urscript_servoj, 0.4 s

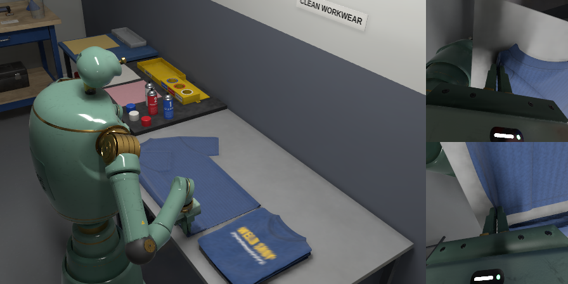R joints -17 50 -5 139 77 -115 -13, 261 -314 25, 8 0 -100, 100 -1 8, 4. L joints -3 70 -28 139 73 -96 -5, 262 309 27, 8 0 -100, 100 -1 8, 5. Torso joints 334. Base. Camera -332 -1337 1194, 47 69 -55, 83 -55 3
servoj([-0.3032, 0.8720, -0.0926, 2.4262, 1.3412, -2.0089, -0.2276]) # right
rq_move(245) # right
servoj([-0.0497, 1.2197, -0.4924, 2.4333, 1.2786, -1.6836, -0.0881]) # left
rq_move(243) # left
set_torso([0.334])
set_base([0.000, 0.000, 0.0000])

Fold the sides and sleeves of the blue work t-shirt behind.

servoj([-0.3052, 0.8719, -0.0933, 2.4271, 1.3392, -2.0075, -0.2271]) # right
rq_move(194) # right
servoj([-0.0482, 1.2174, -0.4938, 2.4323, 1.2788, -1.6863, -0.0879]) # left
rq_move(194) # left
set_base([0.000, 0.000, 0.0001])
